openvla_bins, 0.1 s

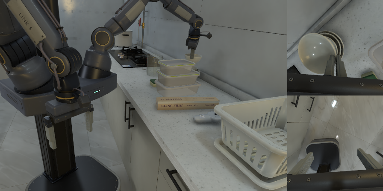R -213 119 593, -6 92 40, -64 27 -72, 110. L 312 -252 1273, 6 77 64, -36 61 -70, 4. Base. Camera 1264, 6 -92 -39

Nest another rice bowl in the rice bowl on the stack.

128 128 128 128 128 128 255 126 125 132 127 126 128 1 128 128 128
